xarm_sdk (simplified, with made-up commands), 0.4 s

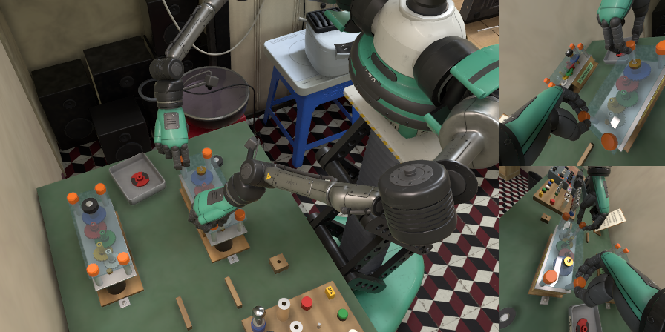R 491 -168 144, 0 0 -100, 31 95 0, 14, tips 14 33 123, 24 62 125, 6 63 124, -10 43 56, -22 42 51. L 490 37 143, -1 1 -100, -90 44 1, 14, tips 17 -34 124, 24 -62 125, 6 -64 125, -10 -43 56, -22 -42 51. Base. Camera 664 627 1085, -26 -58 -77, -91 41 0
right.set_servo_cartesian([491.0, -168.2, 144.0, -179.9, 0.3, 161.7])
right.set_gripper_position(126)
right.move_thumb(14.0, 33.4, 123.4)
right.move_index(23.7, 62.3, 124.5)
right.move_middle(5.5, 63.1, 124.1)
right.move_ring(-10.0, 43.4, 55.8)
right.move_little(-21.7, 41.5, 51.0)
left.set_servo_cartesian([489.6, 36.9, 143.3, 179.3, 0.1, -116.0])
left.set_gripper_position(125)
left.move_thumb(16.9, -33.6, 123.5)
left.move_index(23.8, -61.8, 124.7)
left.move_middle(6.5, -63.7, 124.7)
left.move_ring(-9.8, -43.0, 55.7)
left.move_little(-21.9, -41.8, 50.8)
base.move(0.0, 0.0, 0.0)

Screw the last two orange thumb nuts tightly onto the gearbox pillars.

right.set_servo_cartesian([487.7, -166.5, 142.6, -180.0, 0.0, 133.5])
right.set_gripper_position(0)
right.move_thumb(17.1, 56.3, 114.4)
right.move_index(22.5, 54.3, 122.0)
right.move_middle(5.3, 51.7, 119.5)
right.move_ring(-10.1, 43.7, 55.6)
right.move_little(-21.1, 40.8, 51.2)
left.set_servo_cartesian([489.9, 39.6, 141.4, 179.4, -0.2, -145.1])
left.set_gripper_position(0)
left.move_thumb(16.0, -54.0, 115.8)
left.move_index(22.1, -51.2, 120.6)
left.move_middle(5.9, -51.3, 119.6)
left.move_ring(-9.9, -43.2, 55.3)
left.move_little(-21.5, -41.8, 50.8)
base.move(-0.1, 0.1, 0.0)
